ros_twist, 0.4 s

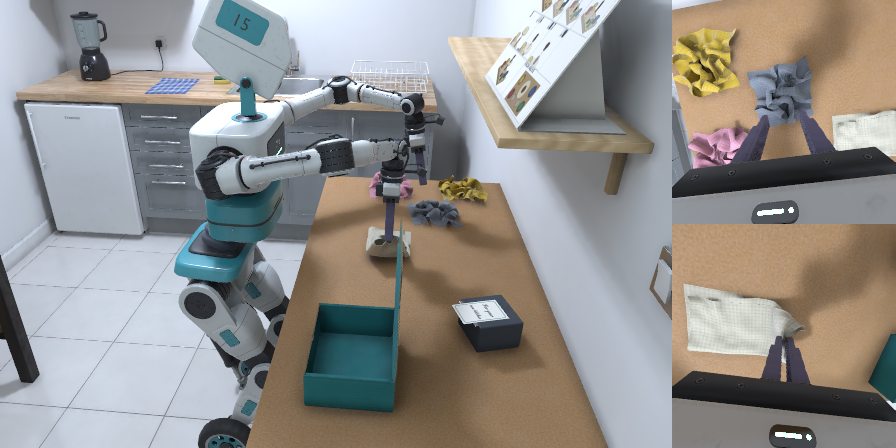R 482 -35 890, 0 -17 -99, 3 -98 17, 8. L 579 297 943, 20 1 -98, 3 -100 0, 56. Base. Camera 515 -1454 1673, -12 88 -47, 99 14 0

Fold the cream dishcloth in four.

right_twist: {linear: {x: -0.003, y: 0.113, z: 0.032}, angular: {x: -0.37, y: -0.01, z: 0.00}}
right_gripper: {position: 0.005}
left_twist: {linear: {x: 0.000, y: 0.000, z: 0.000}, angular: {x: 0.00, y: 0.00, z: 0.00}}
left_gripper: {position: 0.056}
cmd_vel: {linear: {x: 0.000, y: 0.000}, angular: {z: 0.000}}
